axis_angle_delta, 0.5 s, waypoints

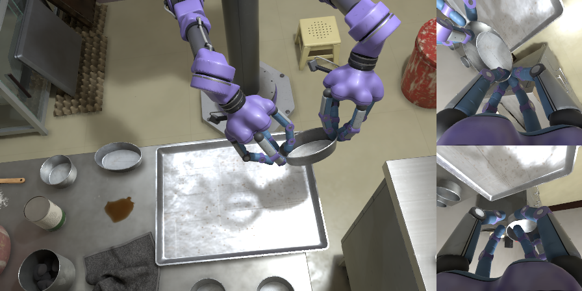R 807 -84 209, 42 45 -79, -22 89 39, 32, tips 0 -25 179, 29 0 179, 0 27 179, -28 0 179. L 797 74 222, 40 -29 -87, -91 0 -42, 11, tips 0 17 177, 10 -1 179, -3 -13 176, -4 2 176. Camera 1230 -235 1094, -48 1 -88, 20 97 -10

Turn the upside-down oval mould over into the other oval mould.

right position: 0.4 0.8 -0.8; rotation: -0.13 -0.85 -0.52 0.3; gripper: 1.2; thumb: 0.0 1.1 0.0; index: -0.4 0.1 0.0; middle: 0.0 -1.1 0.0; ring: 0.5 0.0 0.0
left position: 0.0 0.0 0.0; rotation: -0.94 0.06 -0.33 0.1; gripper: 0.0; thumb: 0.1 -0.4 -0.2; index: -2.0 -0.1 -1.3; middle: 0.3 0.9 -0.5; ring: 0.9 -0.2 -0.6
